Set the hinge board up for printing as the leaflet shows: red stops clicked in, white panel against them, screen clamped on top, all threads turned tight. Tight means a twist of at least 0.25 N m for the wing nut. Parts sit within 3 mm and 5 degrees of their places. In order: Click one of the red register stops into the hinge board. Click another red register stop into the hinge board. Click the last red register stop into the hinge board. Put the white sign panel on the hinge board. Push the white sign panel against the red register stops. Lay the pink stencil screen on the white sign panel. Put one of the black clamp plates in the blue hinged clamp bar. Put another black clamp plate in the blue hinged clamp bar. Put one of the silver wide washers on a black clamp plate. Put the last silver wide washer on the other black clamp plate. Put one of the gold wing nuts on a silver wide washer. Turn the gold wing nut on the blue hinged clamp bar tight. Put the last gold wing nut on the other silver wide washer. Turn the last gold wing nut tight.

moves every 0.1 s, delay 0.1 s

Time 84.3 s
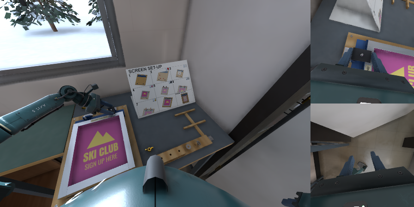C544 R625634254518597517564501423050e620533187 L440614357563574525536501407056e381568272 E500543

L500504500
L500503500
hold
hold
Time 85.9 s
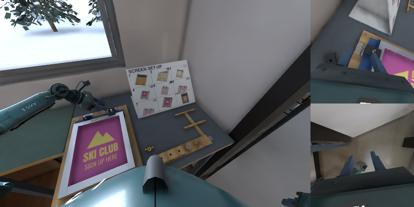C544 R625634254518597517564501423050e619533187 L426611364555574539558500419056e379565270 E500543

L456512521500477501500
L463509517499481500500
L472507513499485500500
L480505509500489501500
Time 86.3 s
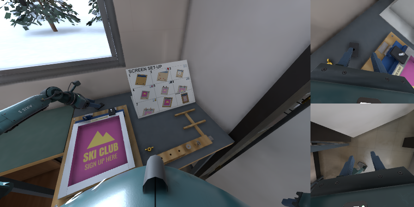C544 R625634254518597517564501423050e619533187 L409616373540575553581499441056e379565269 E500543

L488503506500493501500
L495501503
hold
hold
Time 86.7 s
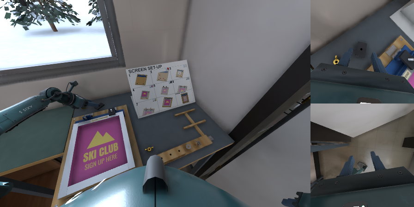C544 R625634254518597517564501423050e619533187 L404617375535575556585499448056e379565270 E500543

L500500500
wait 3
L503505506
L506511511
L509517514500500501500
L508519514
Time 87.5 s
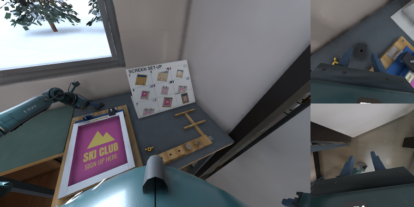C544 R625634254518597517564501423050e619533187 L405619377535575556585499448056e381566272 E500543

L505517509500500501500
L502513503
L500507500
L500503500
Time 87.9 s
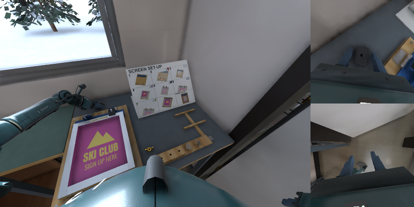C544 R625634254518597517564501423050e619533187 L408626381534576556585500448056e385570277 E500543

hold
hold
L500500500500500500460
L500500500500500500460
L500500500500500500460
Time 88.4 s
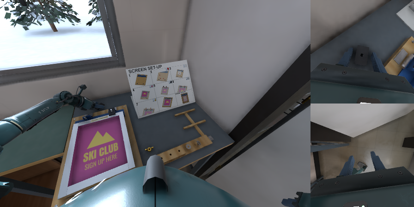C544 R625634254518597517564501423050e619533187 L408627381534575556585500448051e385570277 E500543

L500500500500500500460
L500500500500500500490
L500500500500500500490
L500500500500500500490
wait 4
L500489500
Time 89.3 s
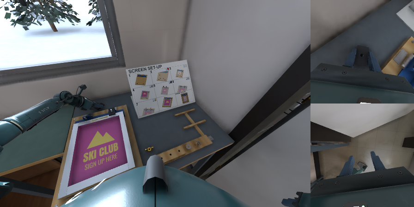C544 R625634254518597517564501423050e619533187 L408627381534575556585500448035e385570277 E500543

L499478498500498500500
L498467488500490500500
L498464476500481500500
L498471468500476500500e478482468
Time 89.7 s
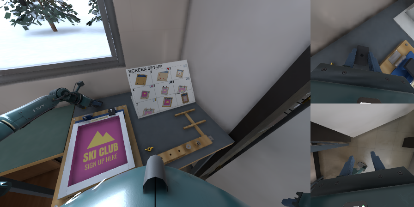C544 R625634254518597517564501423050e619533187 L407619379530576558589500453035e381566273 E500543

L498482465500474499500e484491469
L498487463500472499500e488495472
L497485459500468500500
L496486458500467500500
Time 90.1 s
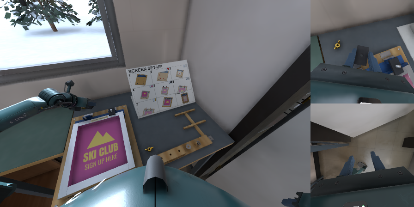C544 R625634254518597517564501423050e620533187 L406609364506576565599501490035e373560260 E500543

L496489462501471500500
L497497471500478500500
L498505482500486500500
L499509491499493500500
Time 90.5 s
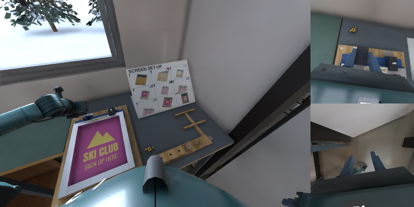C544 R625634254518597517564501423050e619533187 L405605348479575563595501530035e371557254 E500543

L500507497
hold
hold
hold
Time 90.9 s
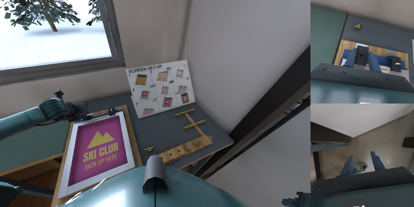C544 R625634254518597517564501423050e619533187 L405607346476575561593501536035e371559254 E500543

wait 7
L500501499501500499500
L500504499
L500506499500500499500
L500506499
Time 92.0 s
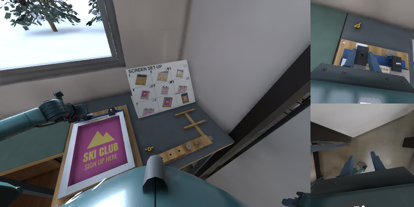C544 R625634254518597517564501423050e619533187 L405609346476575562593500536035e371558254 E500543

L500504499
L500503500
L500503500
L500503500
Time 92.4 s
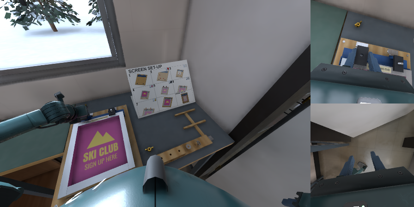C544 R625634254518597517564501423050e619533187 L405611346477576561593499536035e371559254 E500543

L500504500
L500505500
L500506499
L500506499
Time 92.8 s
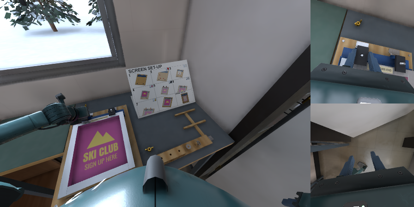C544 R625634254518597517564501423050e619533187 L405613346477575561593499536035e371560254 E500543

L500505500
L500505500
L500505500
L500505500
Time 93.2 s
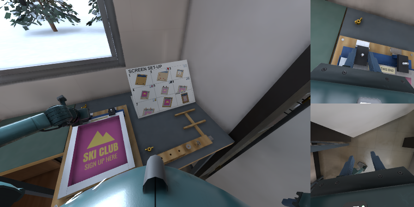C544 R625634254518597517564501423050e619533187 L405615346477575561593500536035e372560254 E500543

hold
hold
L500502499500500500512
hold
L500501500
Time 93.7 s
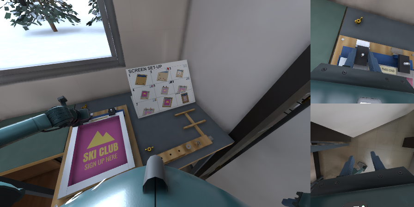C544 R625634254518597517564501423050e619533187 L404616346476575561593500536038e372561254 E500543

hold
L501496500
L502487500
L509481498500502500487
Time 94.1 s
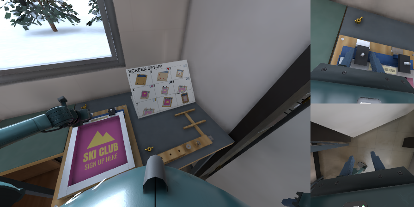C544 R625634254518597517564501423050e619533187 L405616346476575561593500536047e372561254 E500543

L524482494500507500500
L540488489500512500500
L554496485499517499500
L563501483499519499500
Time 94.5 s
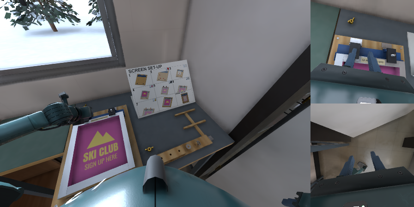C544 R625634254518597517564501423050e619533187 L414609343482575563596500527034e372560255 E500543

L566503481500520500500e511518517
L567503481500520500500e514520521
L566503481499520500500e518523524
L566503481499520500500e522526525
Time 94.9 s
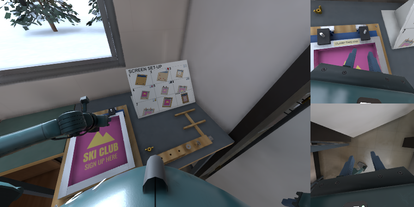C544 R625634254518597517564501423050e620533187 L442610335501576565600500498034e376568262 E500543

L566503480500520500500e526526527
L566503480500520499500
L566502480499520499500
L566502480499520500500
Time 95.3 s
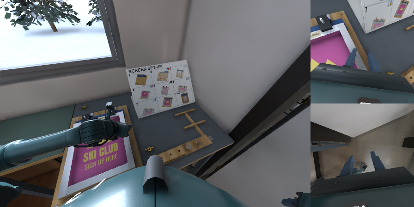C544 R625634254518597517564501423050e619533187 L471611326521576562595500468034e388579273 E500543

L566503479500520500500
L566503479500520500500e544514527
L565503479500520500500
L564503479499520500500
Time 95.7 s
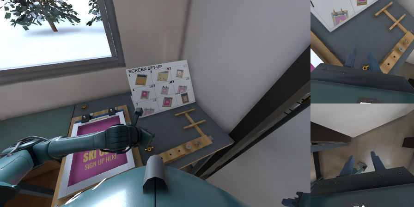C544 R625634254518597517564501423050e620533187 L499612317537577552581500442034e406588285 E500543

L561503479499519500500
L555502481500517500500
L544501485500514499500
L533501489500511499500
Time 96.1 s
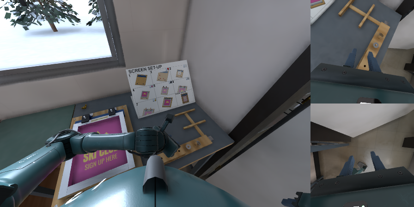C544 R625635254518597517564501423050e620533187 L526614309550577540562500422034e426592293 E500543

L524501491499508500500
L517501494499505500500
L508500498500503500500
hold
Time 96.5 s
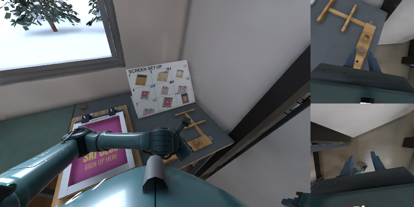C544 R625635254518597517564501423050e619533187 L537614305554577533552500414034e435592295 E500543

hold
hold
hold
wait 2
L505506503
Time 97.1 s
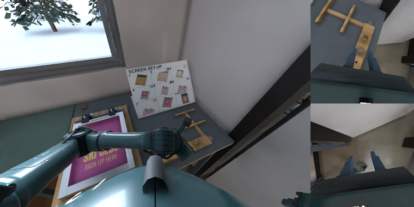C544 R625635254518597517564501423050e620533187 L538614305555577532551500414034e436591295 E500543

L510512507
L513518508e507503499
L512521508500500499500e506503498
L507519505
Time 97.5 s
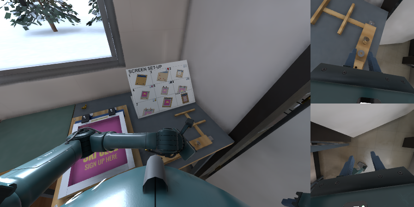C544 R625635254518597517564501423050e620533187 L542620307555577532551500414034e438592295 E500543

L503513502
L500507500
L500502500
hold
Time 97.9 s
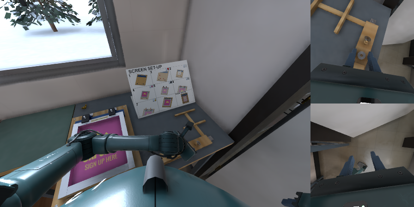C544 R625635254518597517564501423050e620533187 L543625308555577532551499414034e439594294 E500543

L500500500500500500466
hold
hold
hold
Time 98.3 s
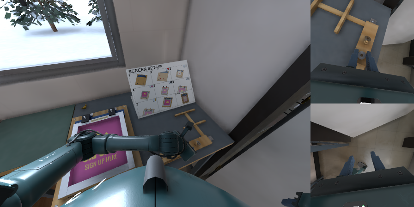C544 R625635254518597517564501423050e620533187 L543625308555577532551499414023e439594294 E500543

hold
hold
L500490500
L497480502500499500500
L487476507500495500500
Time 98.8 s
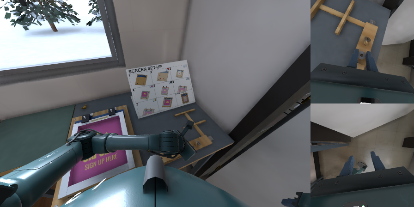C544 R625635254518597517564501423050e620533187 L543622308555577532551500414022e439593294 E500543

L474478514500491500500
L459483521500486500500
L447490527500482500500
L441494529500481500500
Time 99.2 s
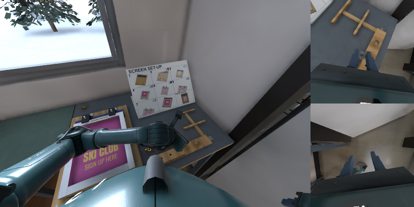C544 R625635254518597517564501423050e620533187 L530613315550577541564499423022e432591295 E500543

L440495530500480500500
L440495530500480500500
L439495530500480501500e462488488
L439495529500480501500e464486488
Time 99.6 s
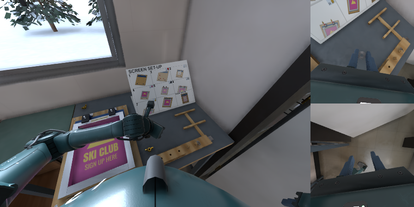C544 R625635254518597517564501423050e620533187 L503611328536577553583499445022e414589290 E500543

L439494529500480500500
L439495529500480500500
L439495529500480500500
L440494528500480501500
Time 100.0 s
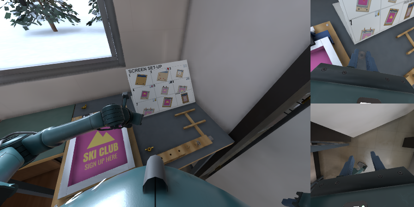C544 R625634254518597517564501423050e619533187 L477608341519577561596499472022e399583284 E500543

L440494528500480501500
L442495527500481500500
L445496524500482500500e485487491
L454498520500485501500e489489494
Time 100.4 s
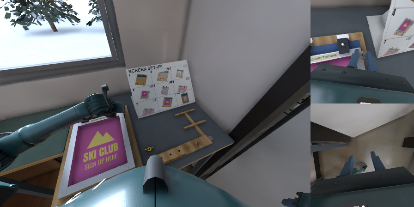C544 R625634254518597517564501423050e619533187 L451606353501577564600499501022e390577278 E500543

L464502516500488501500
L478507510500492500500
L489510505
L496507501
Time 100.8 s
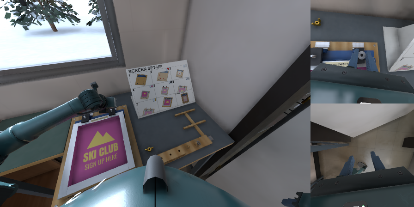C544 R625634254518597517564501423050e620533187 L438608358491577563599499516022e387575276 E500543

L499503500
hold
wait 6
L500501500
L500503500500499501500
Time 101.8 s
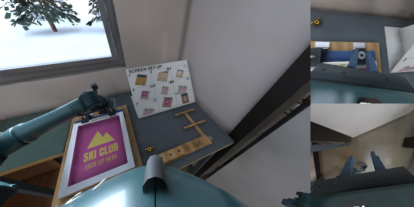C544 R625634254518597517564501423050e620533187 L438609359491577563599499516022e386575275 E500543

L500506499
L500506499
L500504500
L500503500
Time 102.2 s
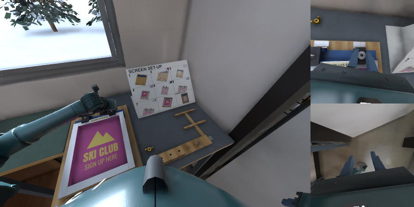C544 R625634254518597517564501423050e619533187 L438611358489577563599500517022e387576275 E500543

L500504500
L500504500
L500505500
L500506500
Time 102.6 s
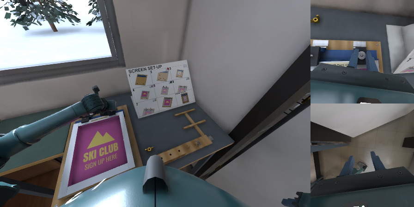C544 R625634254518597517564501423050e620533187 L438612359489577563599500517022e387576275 E500543

L500506500
L500506500
L500505500
L500500500500500500500
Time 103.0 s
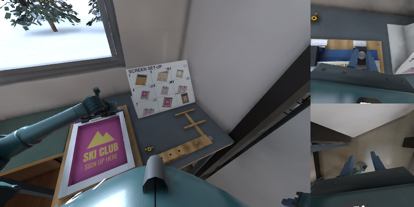C544 R625634254518597517564501423050e619533187 L438614359489577563599500517022e387577274 E500543

hold
hold
hold
hold
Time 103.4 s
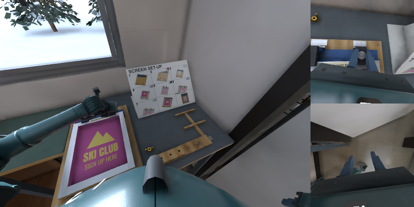C544 R625634254518597517564501423050e619533187 L438614359489577563599500517022e387577274 E500543

hold
L500500500500500500512
hold
hold
hold
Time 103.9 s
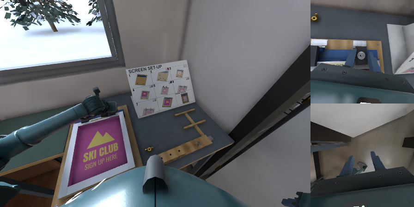C544 R625634254518597517564501423050e619533187 L438614359489577563599500517034e387577274 E500543

hold
L501494499500501500500
L502485499
L513481495498505500500
L530485490497511500500
